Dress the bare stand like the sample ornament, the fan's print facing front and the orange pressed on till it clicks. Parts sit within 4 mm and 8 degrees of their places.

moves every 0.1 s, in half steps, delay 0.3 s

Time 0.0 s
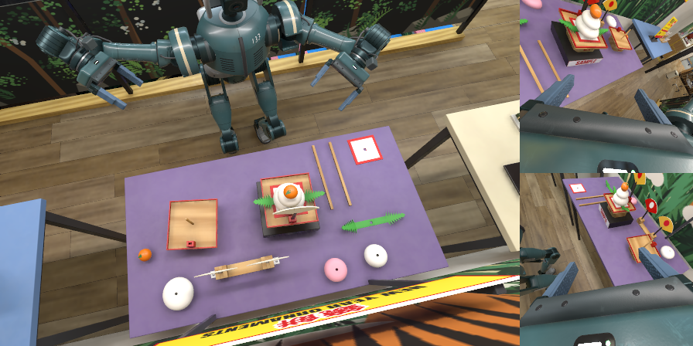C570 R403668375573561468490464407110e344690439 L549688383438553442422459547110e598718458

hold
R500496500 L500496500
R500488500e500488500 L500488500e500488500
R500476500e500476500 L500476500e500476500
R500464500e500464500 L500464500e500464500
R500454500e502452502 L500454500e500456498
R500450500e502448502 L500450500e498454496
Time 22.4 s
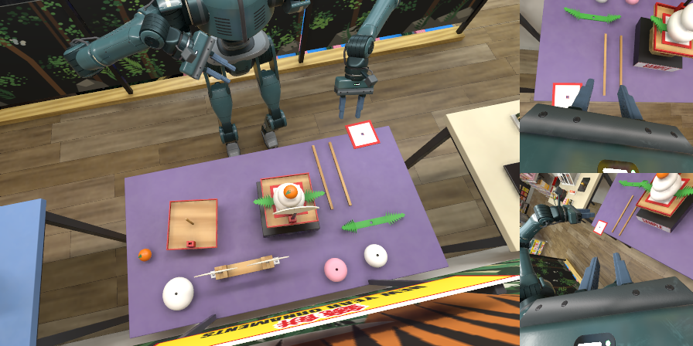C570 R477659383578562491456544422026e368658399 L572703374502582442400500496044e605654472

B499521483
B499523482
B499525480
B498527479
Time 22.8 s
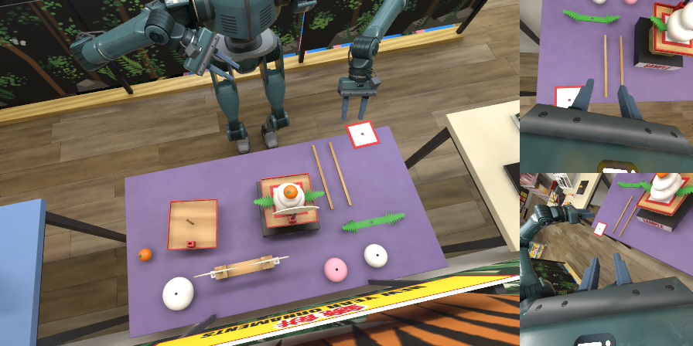C570 R479659385577563489453544423026e372658406 L573703373500582442400500499044e611654469

B498529477
B498530476
B498532475
B498533474
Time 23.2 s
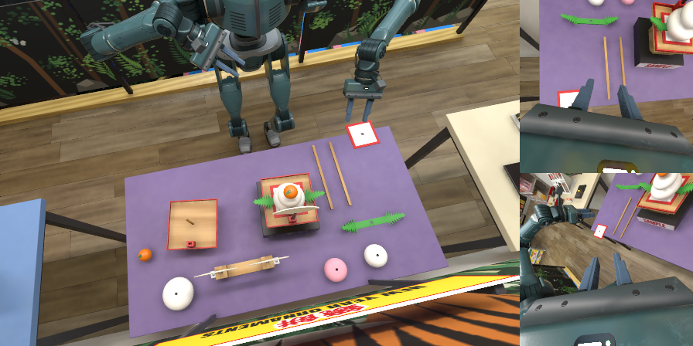C570 R484659388576562484449544426026e377658415 L577703371497582443400500506044e619654465

B499535473
B499536472
B498537471
B498537470
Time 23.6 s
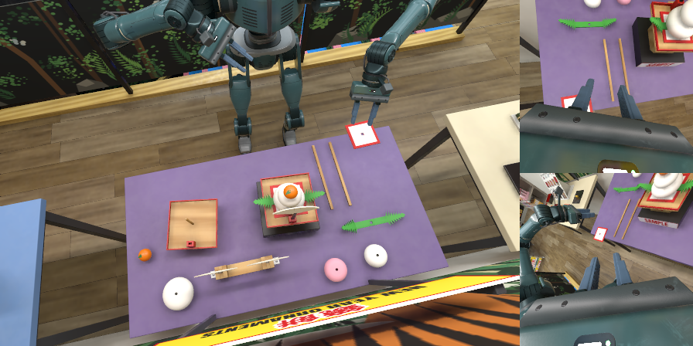C570 R489659392575562478443544430026e385658427 L581703368493582443401500513044e630654459

B498538469
B498539469
B498541468
B498541468
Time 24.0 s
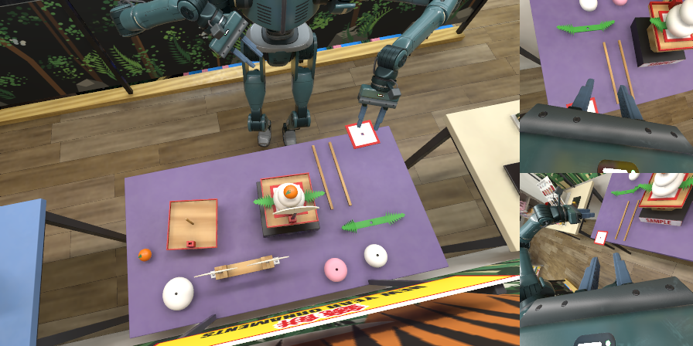C570 R496659396573563472438544435026e395658439 L585703364488582444402500521044e642654450

B498541467
B498541467
B498542467
B498542467
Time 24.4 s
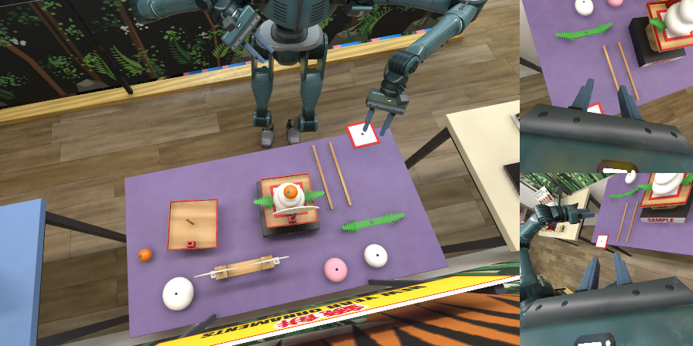C570 R504659400570563465432544442026e407658452 L590703359482582445405500530044e654654440

B498542467
B498542467
B498542467
B498541467
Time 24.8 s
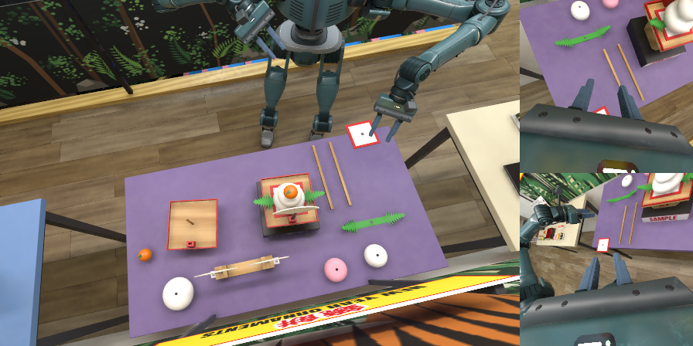C570 R512659403566563459426544448026e421658464 L594703354477582447408500540044e666654428

B498541468
B498540469
B498539469
B498538469
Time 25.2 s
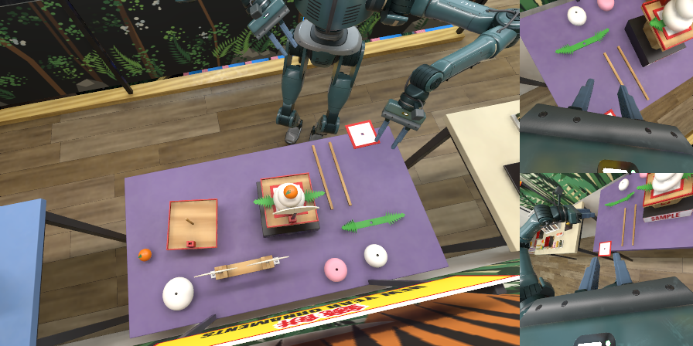C570 R520659404563562453422544455026e436658475 L597703349473582449412500547044e676654415

B498538470
B498537471
B499535472
B499533474
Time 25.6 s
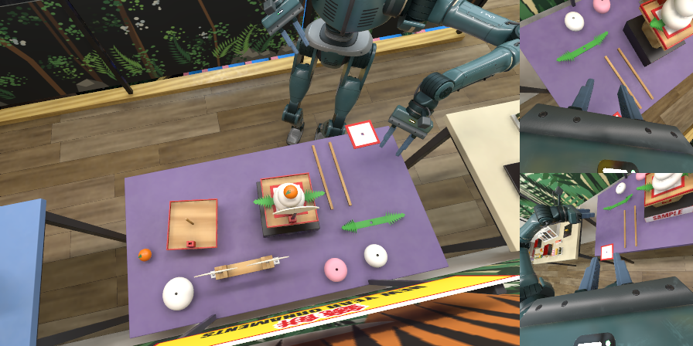C570 R529659406557563447418544463026e451658484 L600703343468582452417500556044e685654402

B498533475
B498531476
B498530476
B499528477
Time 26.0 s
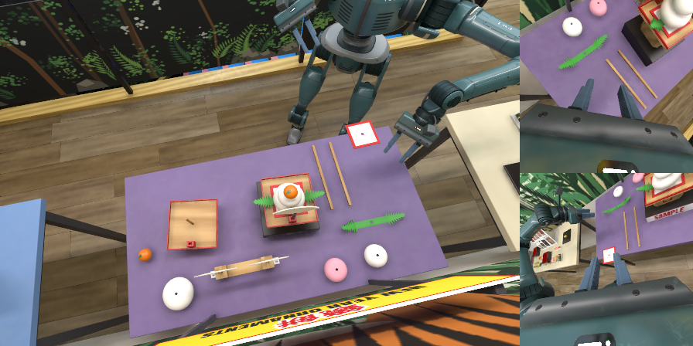C570 R536659406553563442415544470026e465658490 L602703337464582455422500563044e691654389

B499526479
B499524481
B498522483
B498521484
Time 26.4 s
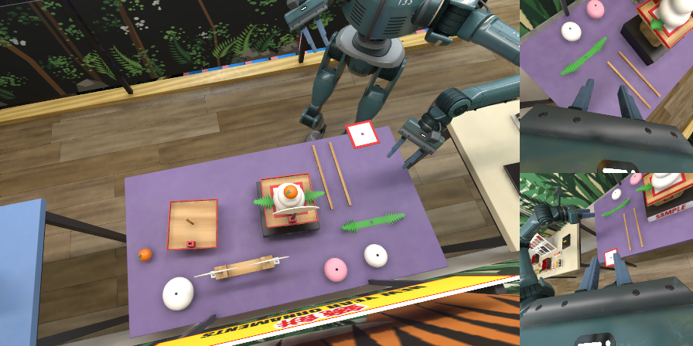C570 R543659406549563439413544476026e478658495 L603703333461582458427500568044e696654378

B499519485
B499517487
B499514488
B499512490
